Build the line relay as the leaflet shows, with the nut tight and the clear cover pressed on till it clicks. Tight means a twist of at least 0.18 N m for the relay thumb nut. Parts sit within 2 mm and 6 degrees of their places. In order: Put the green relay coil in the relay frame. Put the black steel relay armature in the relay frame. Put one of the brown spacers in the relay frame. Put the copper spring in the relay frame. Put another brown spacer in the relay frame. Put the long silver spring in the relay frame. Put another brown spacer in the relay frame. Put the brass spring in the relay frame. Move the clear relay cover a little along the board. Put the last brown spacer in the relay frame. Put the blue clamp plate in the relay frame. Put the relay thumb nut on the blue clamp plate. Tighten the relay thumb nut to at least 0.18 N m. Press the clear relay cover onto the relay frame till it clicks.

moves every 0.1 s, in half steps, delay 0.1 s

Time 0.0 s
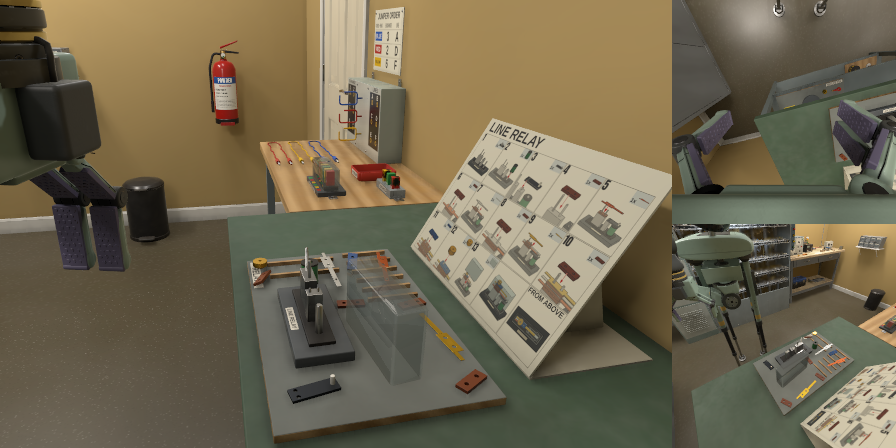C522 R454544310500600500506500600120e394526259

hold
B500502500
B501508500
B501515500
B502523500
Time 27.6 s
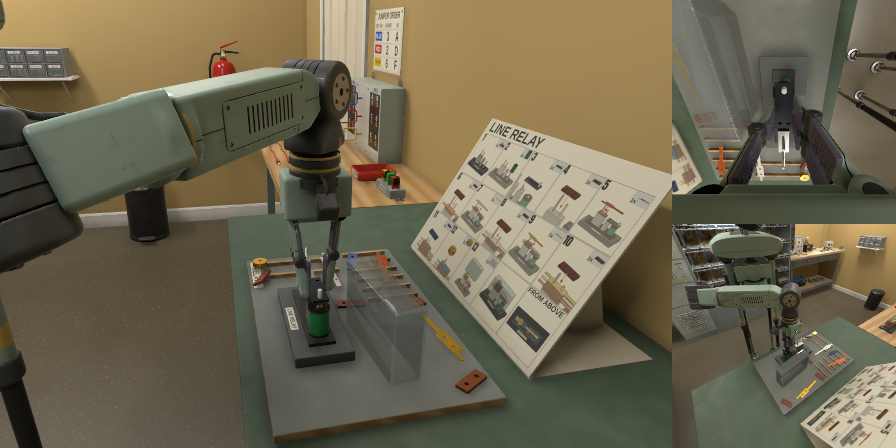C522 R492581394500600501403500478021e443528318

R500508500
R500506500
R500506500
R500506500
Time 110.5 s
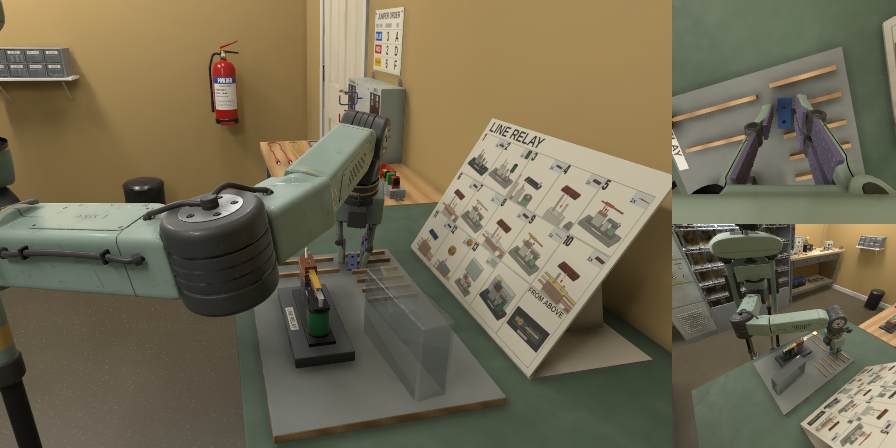C522 R507599451497595530600505496026e472552351

hold
hold
hold
hold
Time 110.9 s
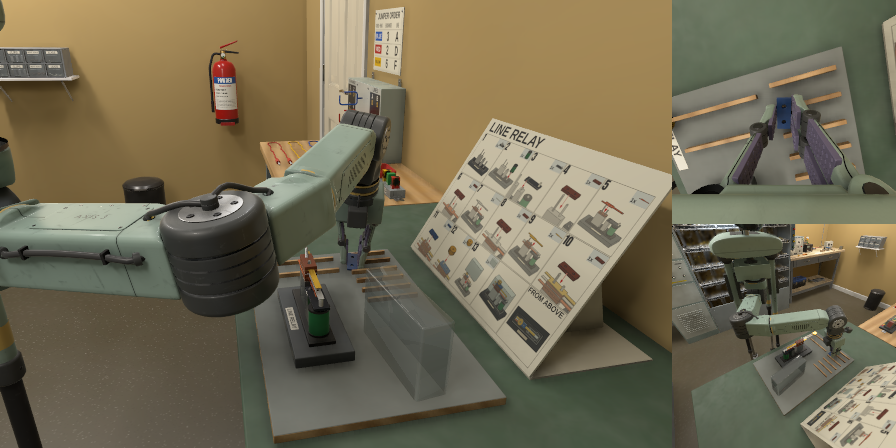C522 R507599451497595530600505496018e472552351

R500502500499500502490
hold
hold
R499496502
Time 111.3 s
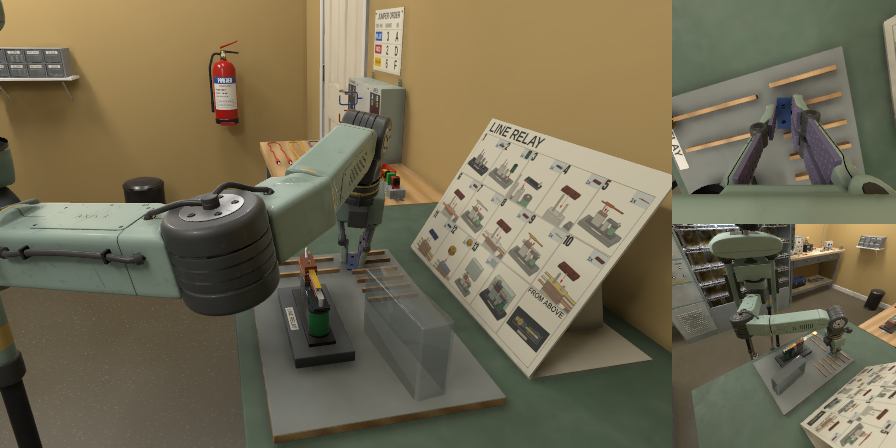C522 R507599451496596529600505496018e472552351

R499486502
R497466493498498499500
R491446479497496498500
R479434453491492496500
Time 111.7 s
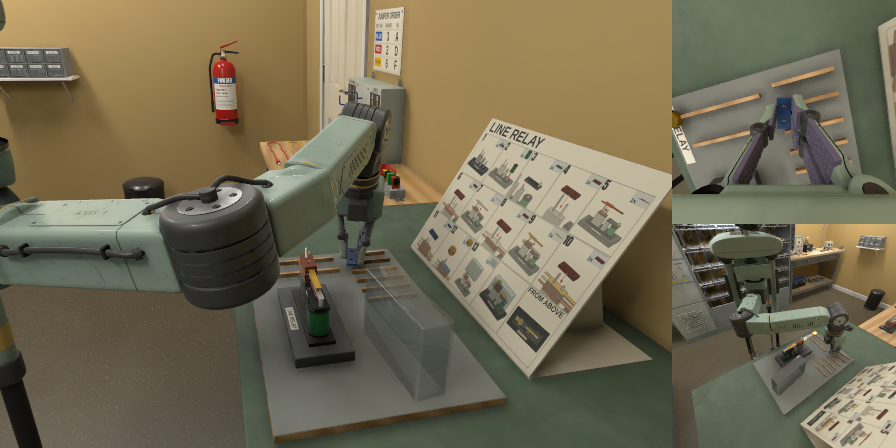C522 R507594450496596528600505497017e472550351

R467436429486488495500
R460440415482484494500
R459440409481482496500
R459440406480480498500
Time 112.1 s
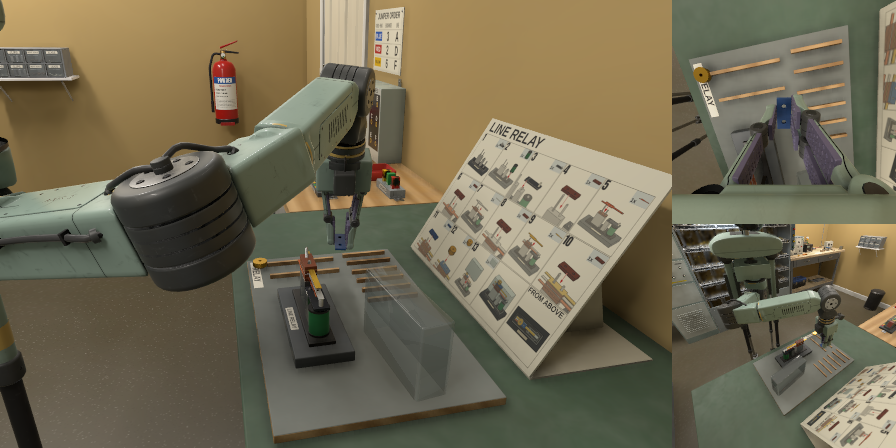C522 R500581435498598519600501506017e467541344

R458442408480480498500
R460446415480482498500
R467456429481484499500
R475474445486488499500
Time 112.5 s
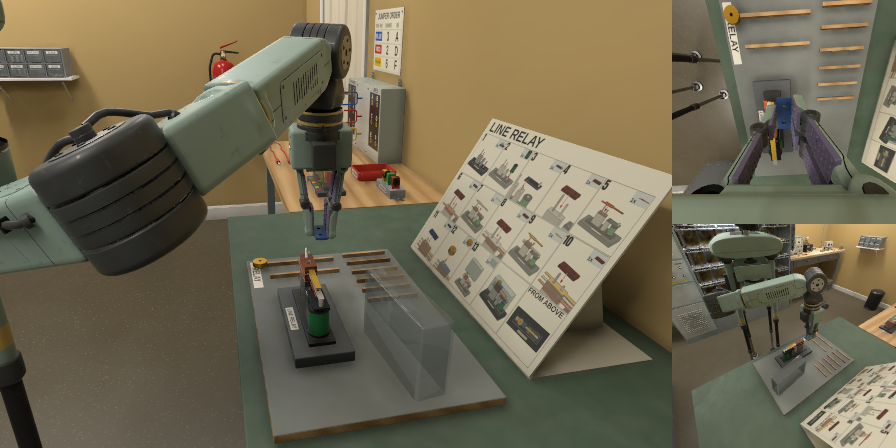C522 R492569417500600505598499518017e459532334

R484500461492492501500
R490514476
R494520488
R498516496498500499500
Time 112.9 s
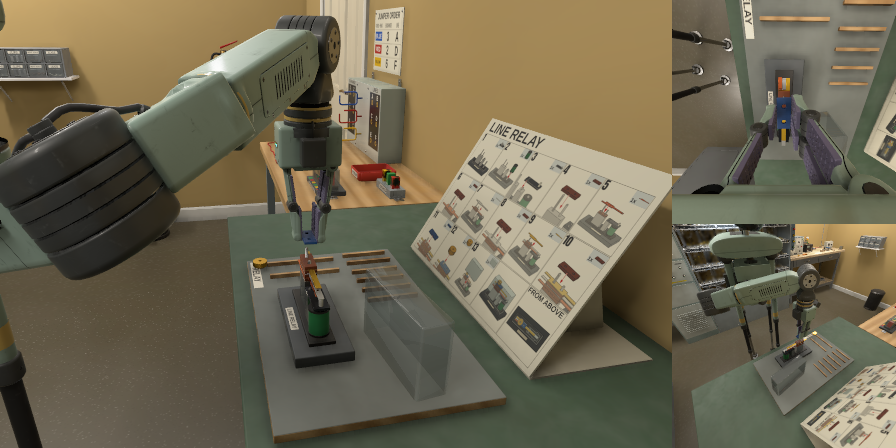C522 R489569410499600500597501523017e455531330

R500512500
hold
hold
R500500500
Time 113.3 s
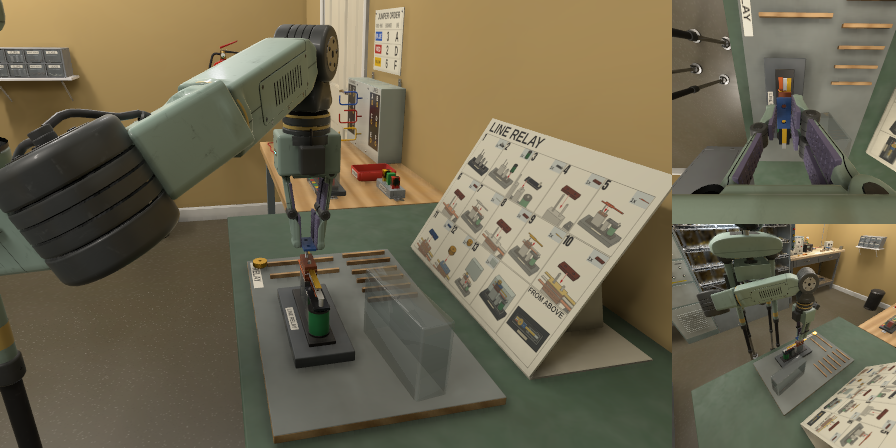C522 R488571410500600500597500523017e455532329

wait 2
R500502500
R502506501503500500500
R502508501504502498500
R500506500
R498506499
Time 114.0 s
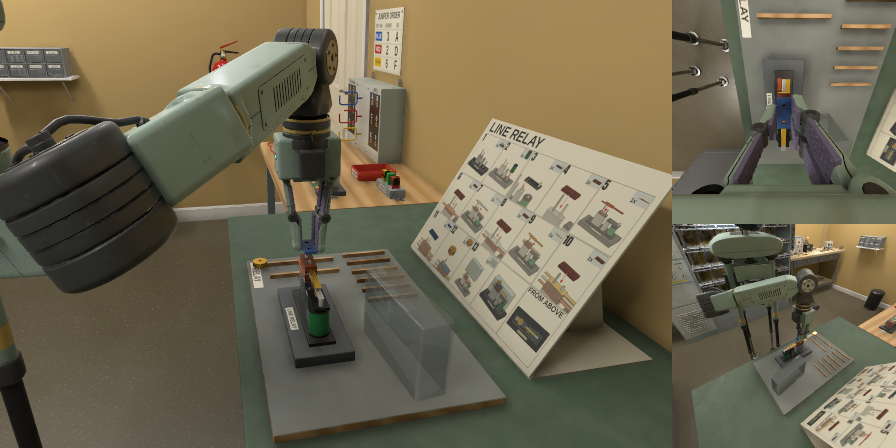C522 R489573410501600501597499522017e454533328

R500506500
R500508500
R500510500
R500514500
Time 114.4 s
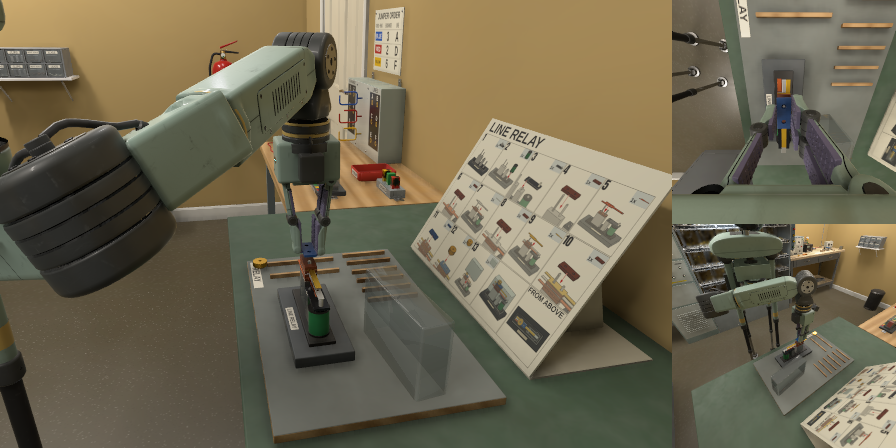C522 R488574410501600501597499522017e454533328

R500514500
R500510500
R500506500
R500504500
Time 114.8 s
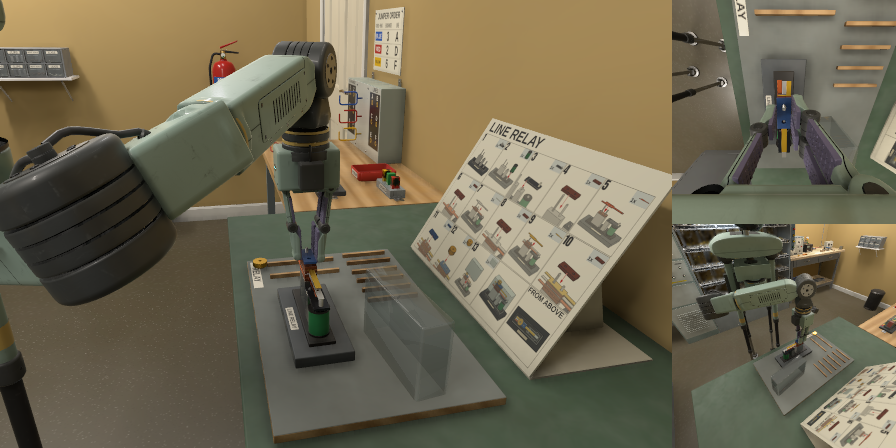C522 R488576410501600501597499522017e454535327

hold
hold
hold
R500500500500500500510
R500500500500500500506
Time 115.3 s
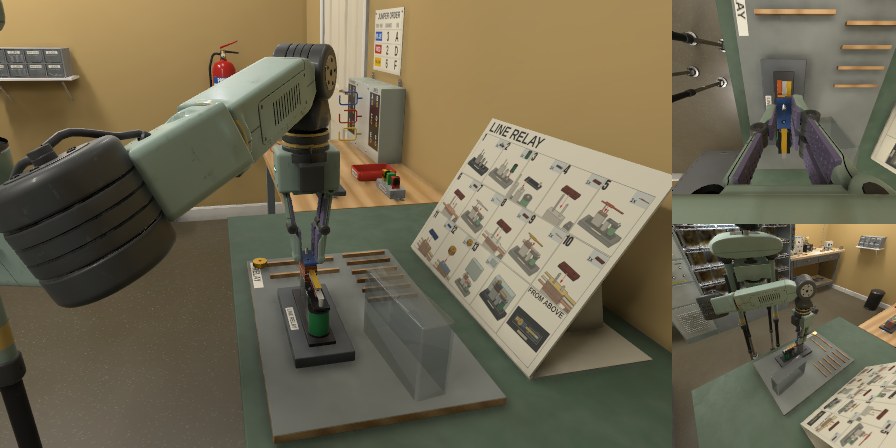C522 R488577410501600501597499522017e454535327

hold
hold
R499494502
R498482506
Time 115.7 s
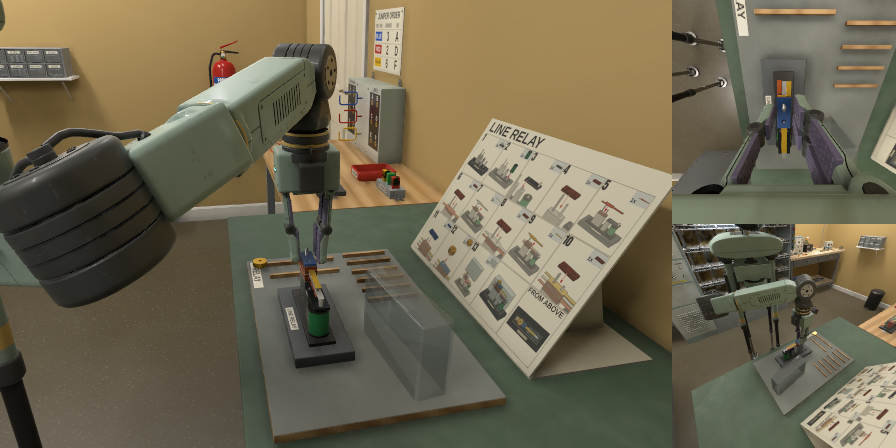C522 R488577410501600501597499522024e454535327

R491480516500488500523
R481490530500468500500
R469504547500446500500
R461510565497432500500
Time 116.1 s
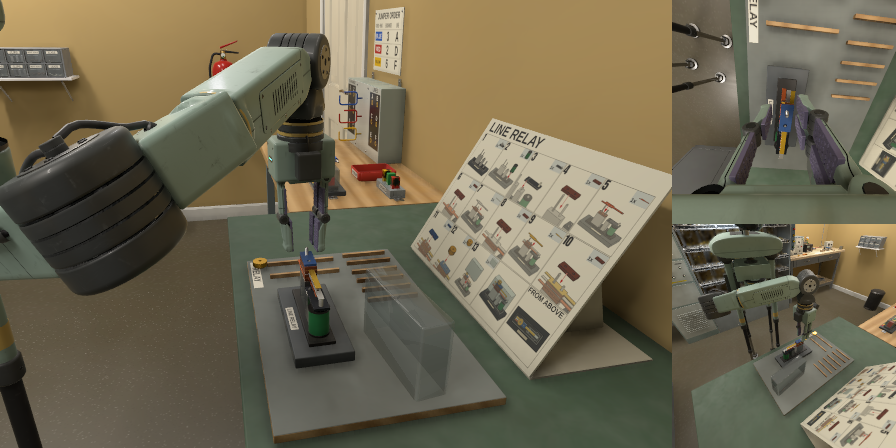C522 R486574414500600502593499536035e456534330

R453514575497424500500e531490552
R452516577498422499500e529486555
R451514575500422500500
R452516577500422500500
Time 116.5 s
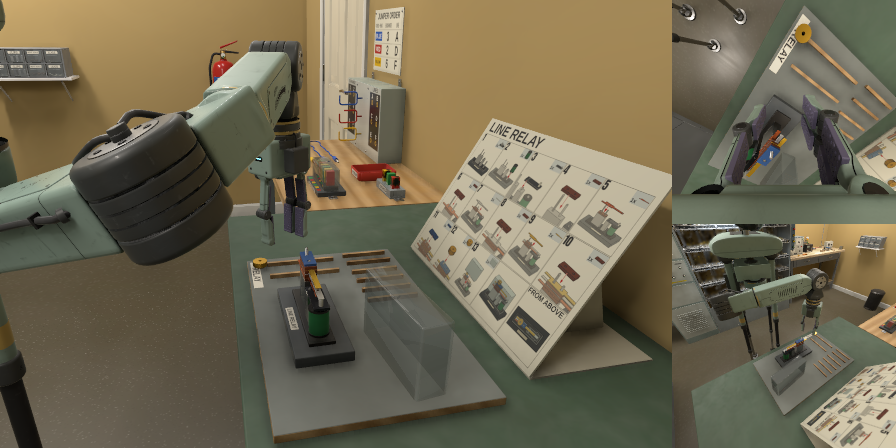C522 R476577429501600500561500579047e463533340

R456516572499422502500
R460516562500422500500
R467530553500434500500
R472554546500458500500
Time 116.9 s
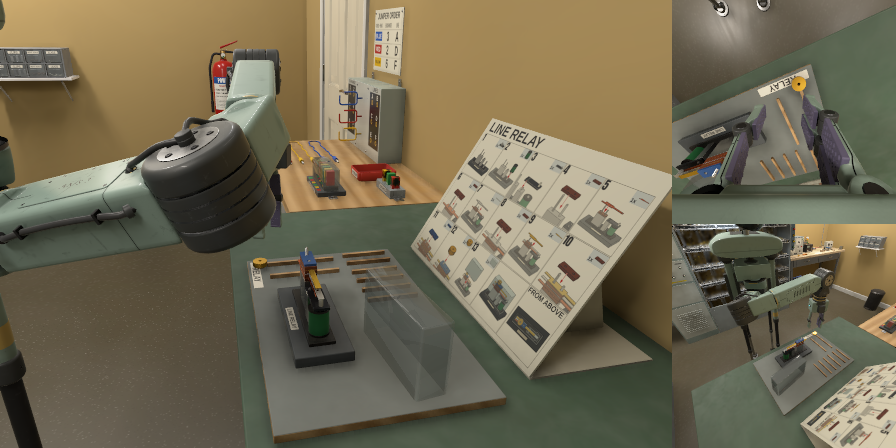C522 R467580443500600499510501600047e470537354

R479560532502480501500
R487548518502492501500
R498526503
R500512500
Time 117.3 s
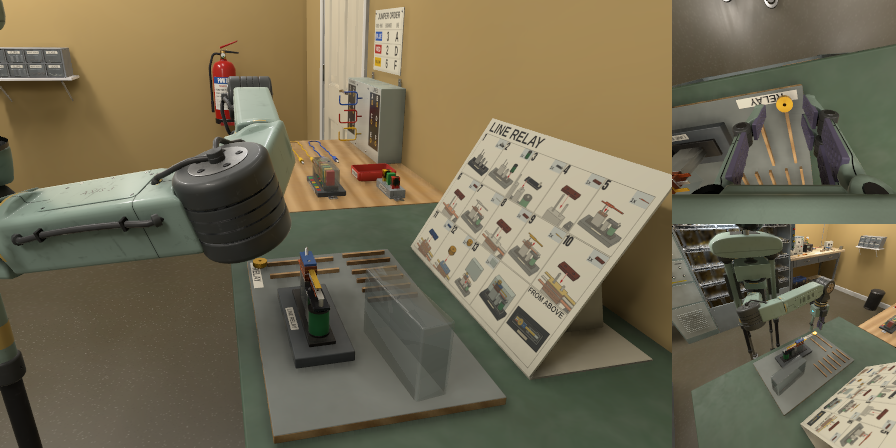C522 R464591449500600499496501600047e473543360

R501506498
hold
hold
hold
R500508500500500500492
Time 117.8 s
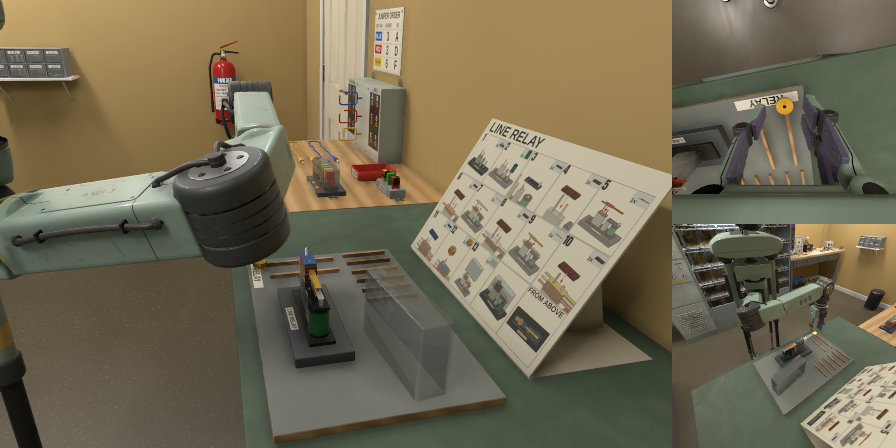C522 R464592449500600500496500600047e473544360

R503516500
R503526500
R503530500
R500528500
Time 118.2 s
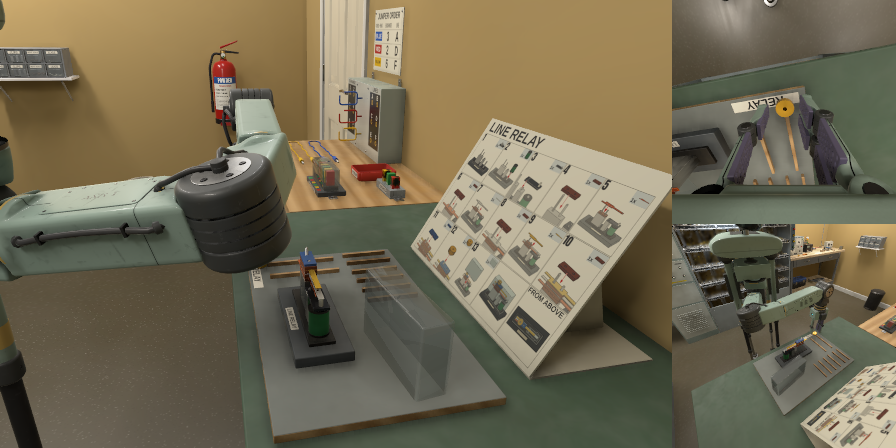C522 R464596449500600499496501600039e474545360

R500522500500500500478
hold
R500504500
hold
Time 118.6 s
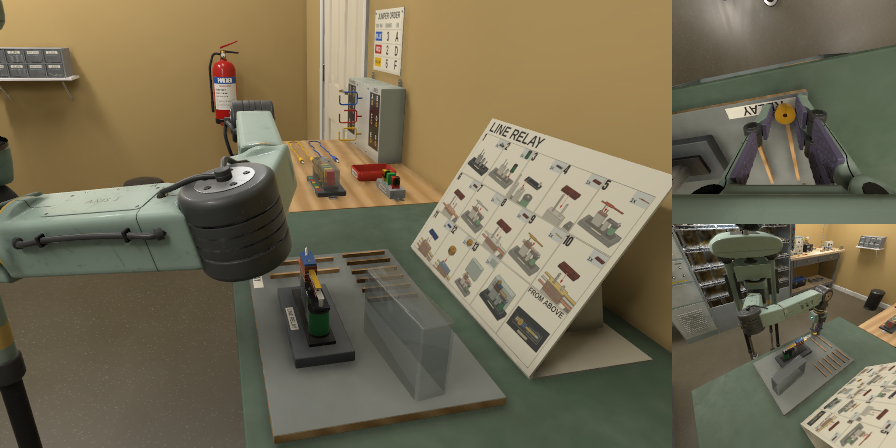C522 R464600449500600499496501600025e474547360

hold
hold
hold
R500500500500500500492
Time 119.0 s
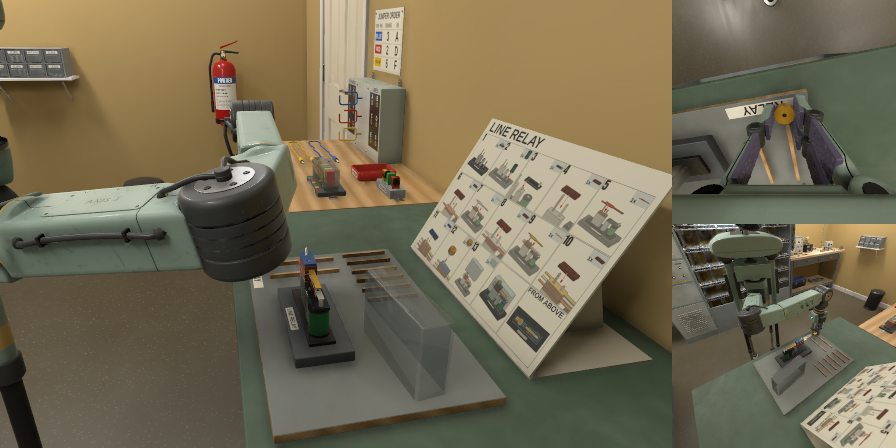C522 R464600449500600499496501600023e474547360

hold
hold
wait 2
R500498500
R501488498
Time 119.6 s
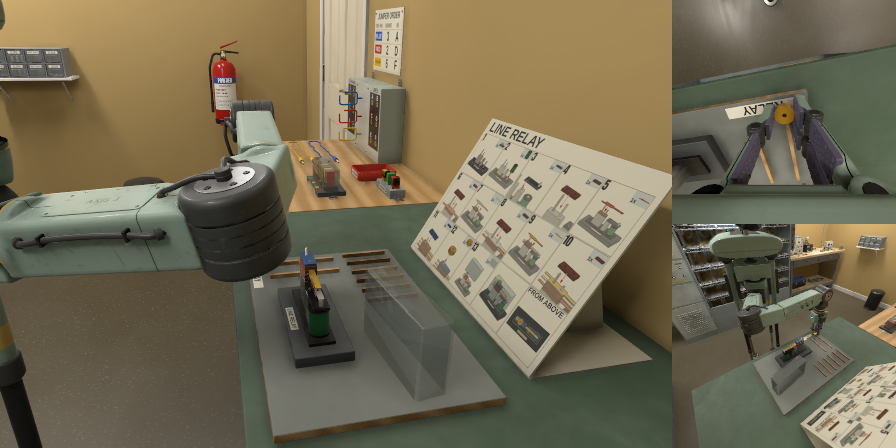C522 R464600449500600499496501600023e474547360

R504476495500498500500
R511464481500488500500
R524454463500476500500
R538444441500464500500e472462443
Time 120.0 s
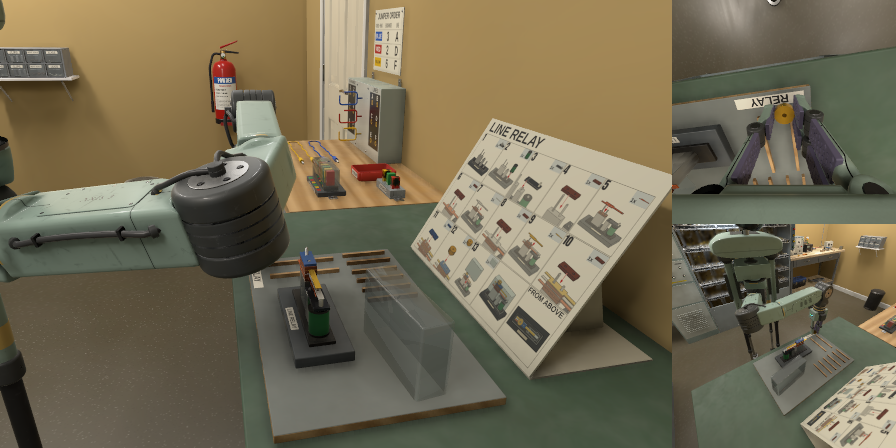C522 R466594446500600500490500600023e473545358

R548436426500452500500e463454432
R550432420500448500500e455448428
R550432420500446500500e460466439
R551432419498446499500e459468444
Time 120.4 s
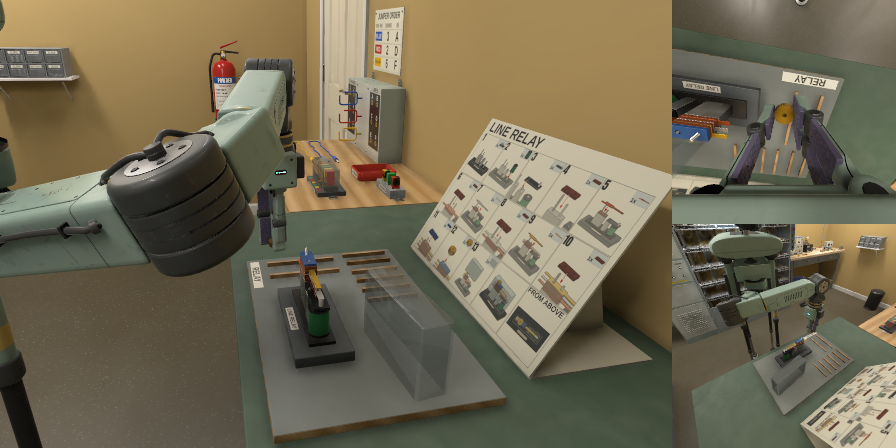C522 R475581431500600500458500591023e466538345

R549436422498448499500e461470452
R542446434498452499500e470480466
R533460450497458500500
R523486465497474500500
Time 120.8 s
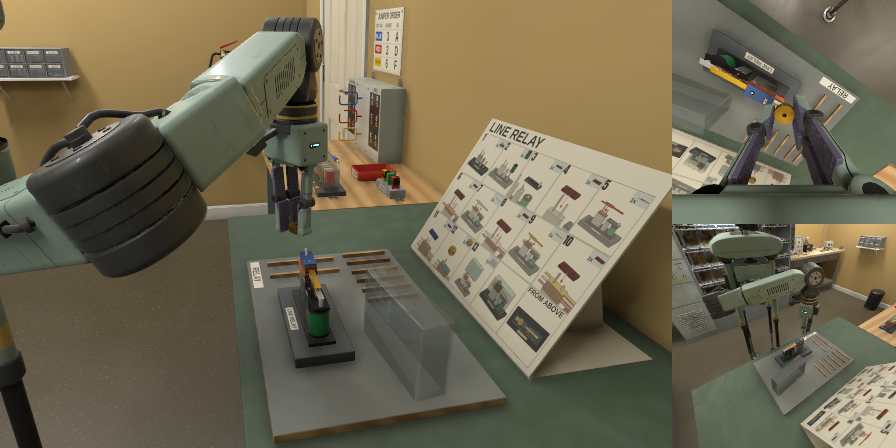C522 R486568415500600500426500568023e458533333

R516506474498488499500
R509518484500496500500
R505520494500498500500
R502514501
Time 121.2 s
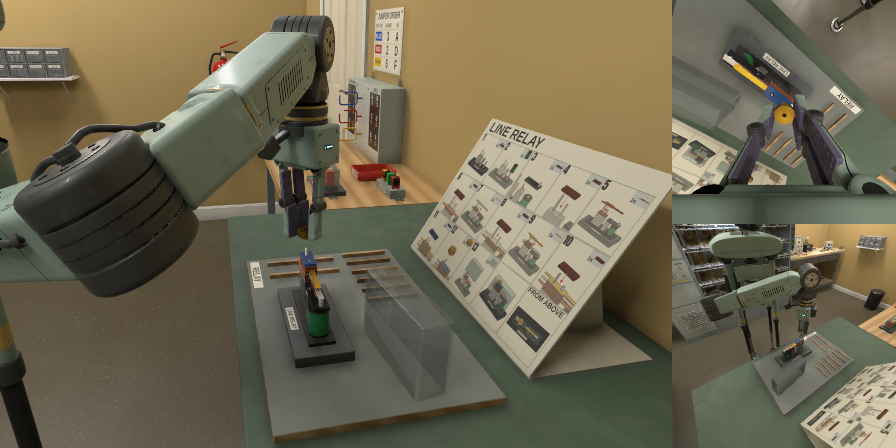C522 R488570411500600500423500563023e458536331

R499508502
hold
R500502500
hold
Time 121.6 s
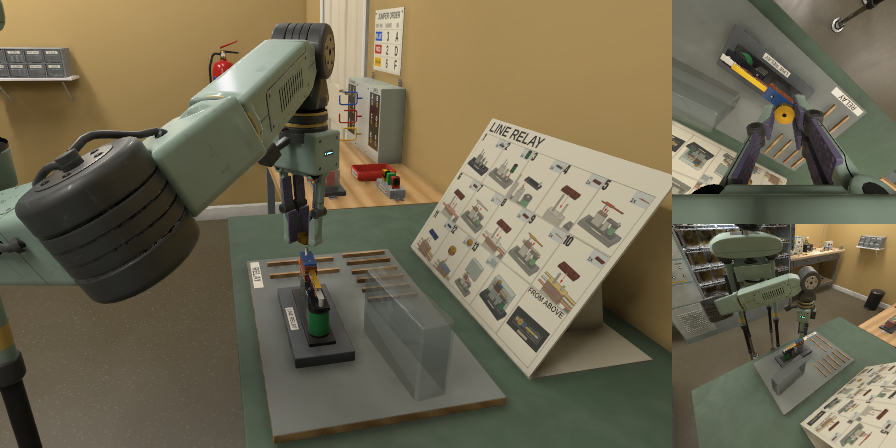C522 R488571412500600499423501563023e458536331

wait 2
R500500500
R501504498502500501500
R501506496
R500506497
R500506500
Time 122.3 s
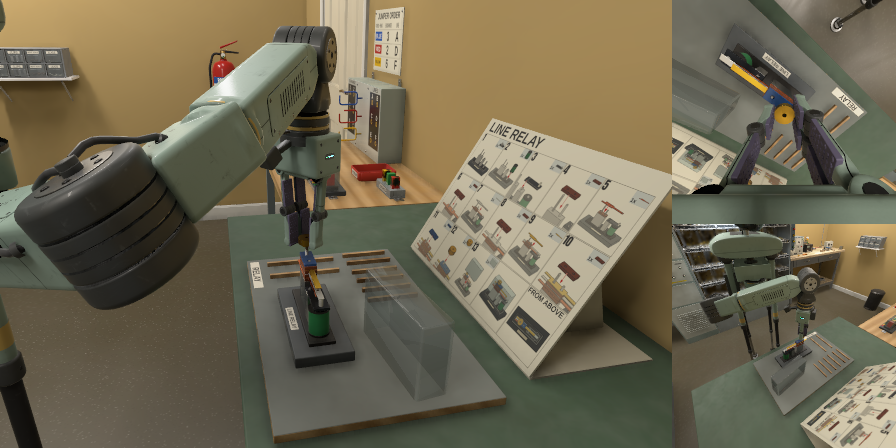C522 R488572411500600500423500563023e458537330

R500506500
R500506500
R500506500
R500506500
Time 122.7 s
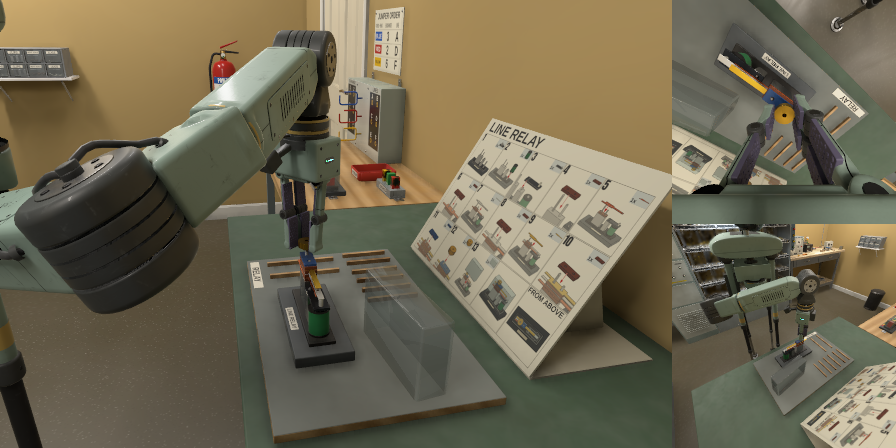C522 R488573411500600500423500563023e458538330

R500506500
R500506500
R500504500
R500504500
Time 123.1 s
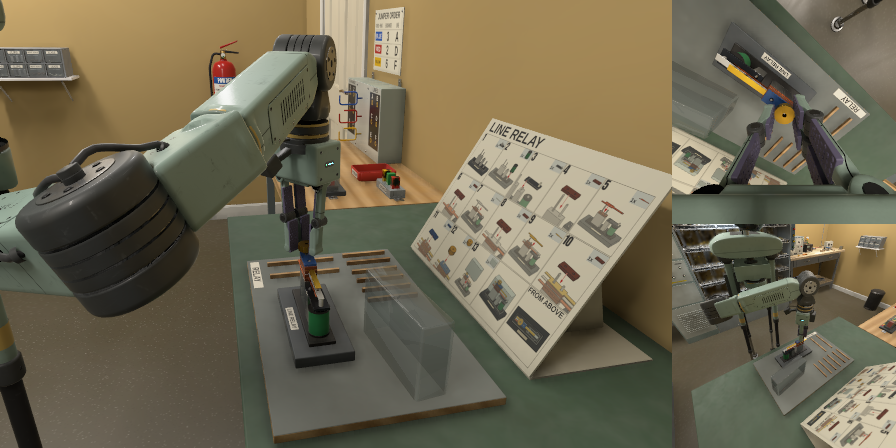C522 R488575411500600500423500563023e458538330

hold
hold
R500502500500550500490
R500504500500598500500
R500504500500620500500
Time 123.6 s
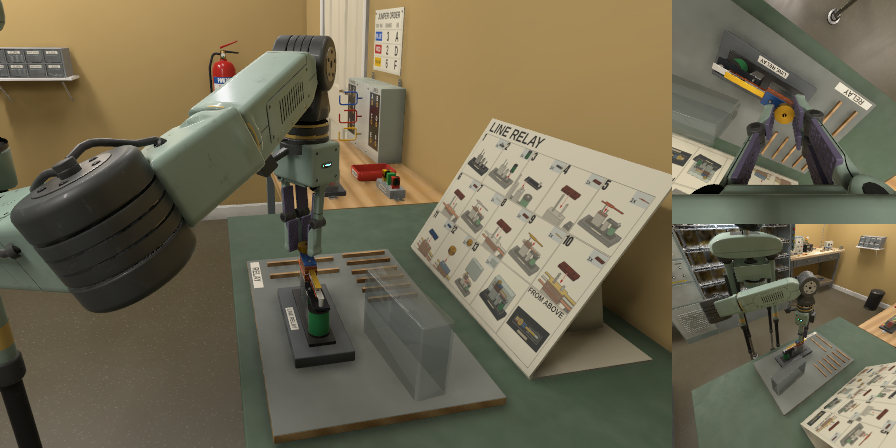C522 R488575411500600500447500585023e456535329

R500504500500622500500
R500504500499624502500e476448500
R500504500500622503500e484466501
R500504500499622502500e492482501
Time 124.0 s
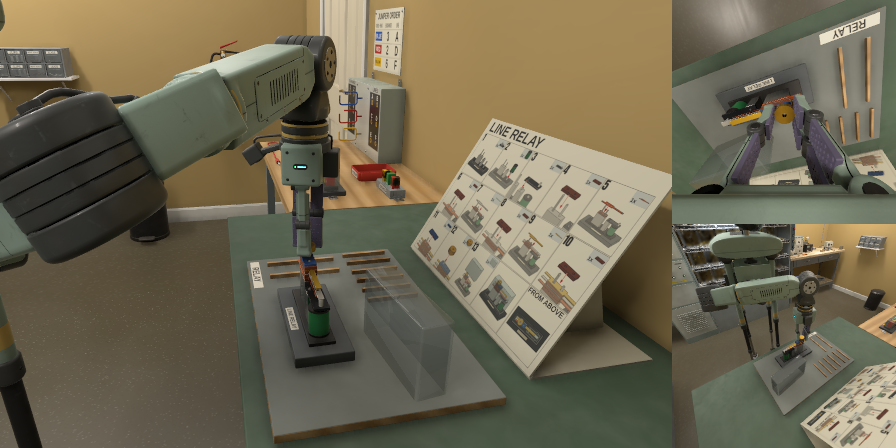C522 R488575412499600500530500595023e452526329

R500504500499624502500e500500500
R500504500499624502500e500500500
R500504500499622502500e503506500
R500504500499624502500e503504500
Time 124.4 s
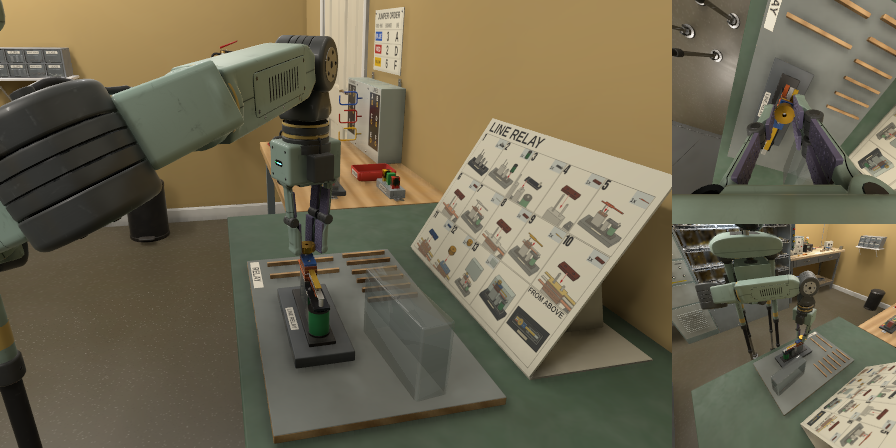C522 R488575412499600501587500548023e452526330

R501502498499624502500e500500500
R501502498499622502500e503506500
R501504498499622502500e500500500
R501502498500626503500e503506500
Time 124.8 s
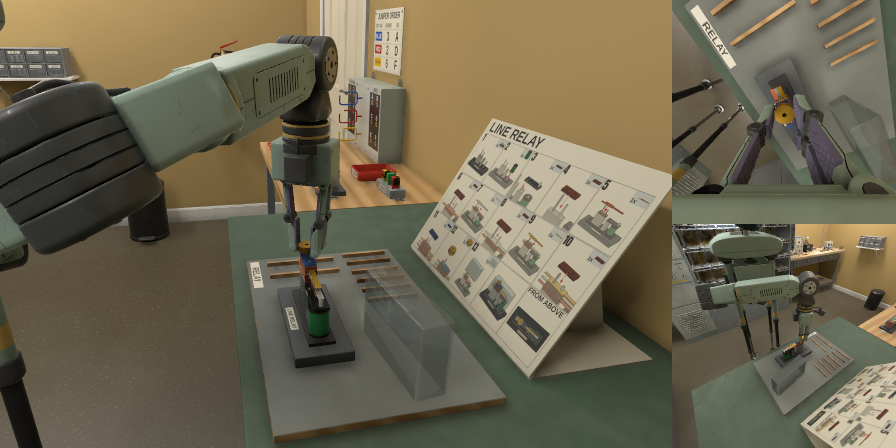C522 R488575412500600501593501463023e452526329

R501502498500622503500e496494499
R501502498500624503500e500500500
R501502498499622502500e498498499
R501502498499622502500e500500500
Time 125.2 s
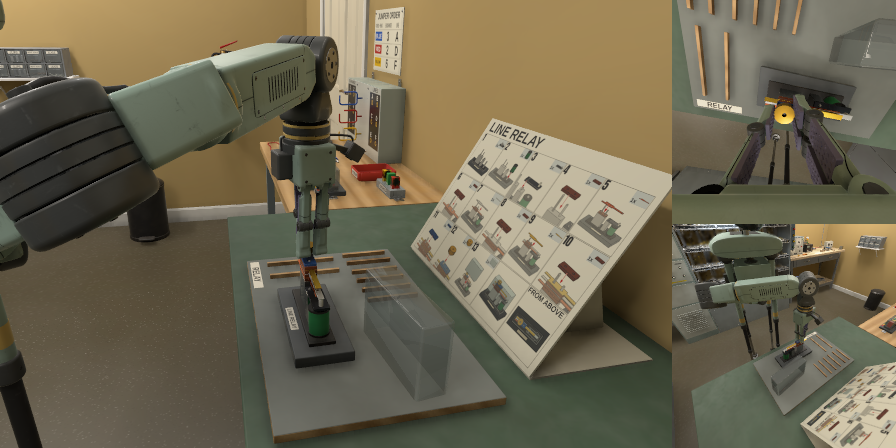C522 R488575412500600501531501405023e452526329

R501502498500622503500e501504498
R501502498499622502500e498498499
R501502498499622502500e501504498
R500502497499622502500e498500499
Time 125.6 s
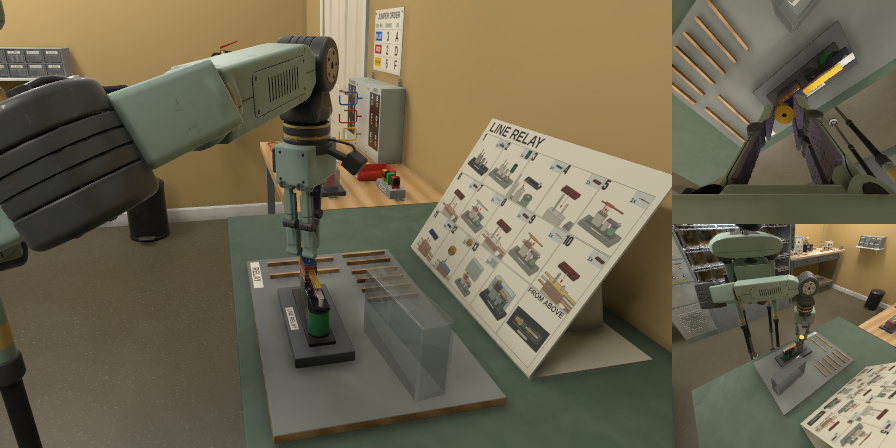C522 R488575412500600501448501414023e452526329

R500502500499624502500e501504498
R498502499499622502500
R500502500499616502500e485468504
R500502500499574502500
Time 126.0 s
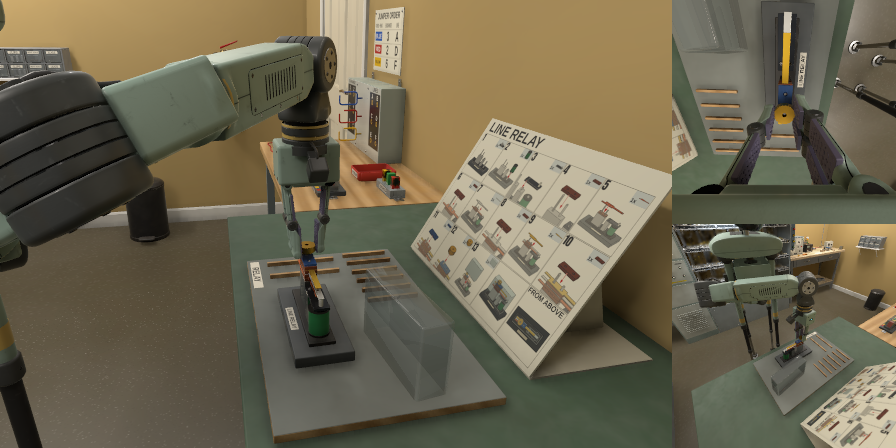C522 R488575411501600501400501494023e450522329

hold
R500502500500506500500
hold
hold
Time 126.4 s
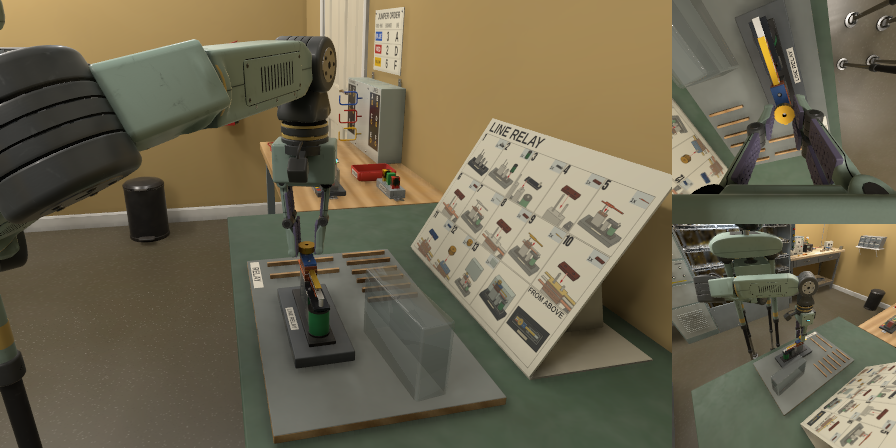C522 R488575411501600501400501508023e449521329

R500502500499498502510
R500502500500498500507
hold
hold
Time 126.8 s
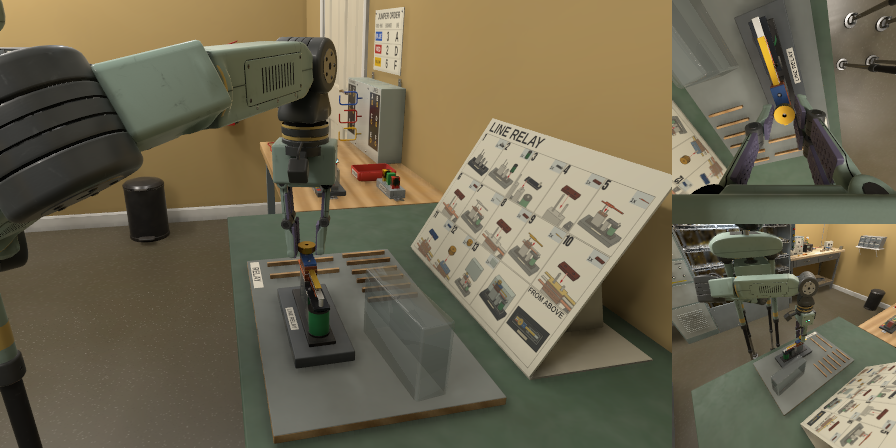C522 R488575411501600501400501508029e449521330

R500500500502492501500
R502500501500450500500
R502500501500406500500
R502500501500378500500e528554498
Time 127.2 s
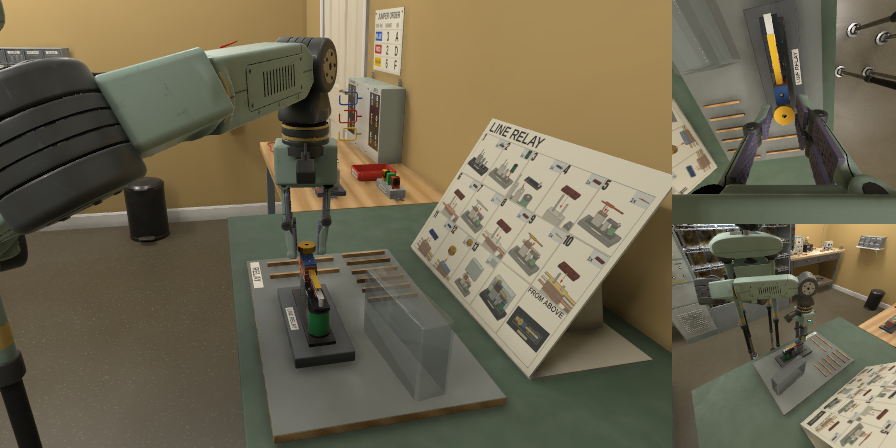C522 R488575411501600501401501485030e450523329

R500500500500376500500
R500502500501372498500
R500500503501376498500e513528502
R499500502501374498500e508514503
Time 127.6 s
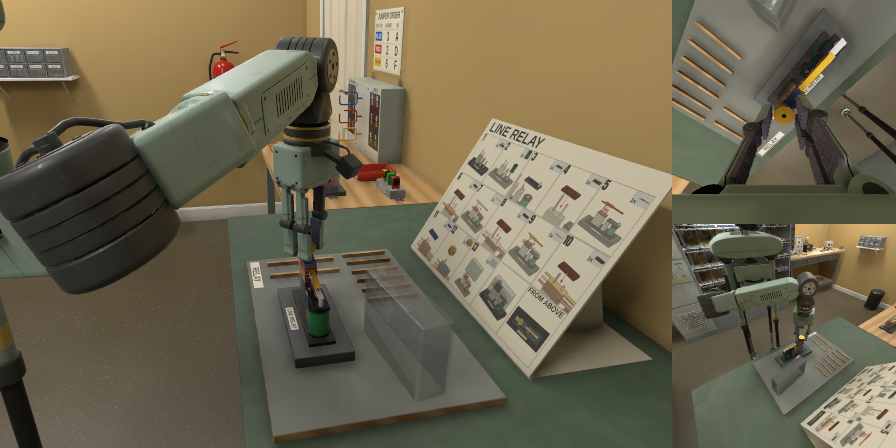C522 R488575411500600502449501414030e455533329

R499500502500376497500e500494503
R500500500500376497500
R500500500498376499500e500496503
R499502502500376500500e502502501
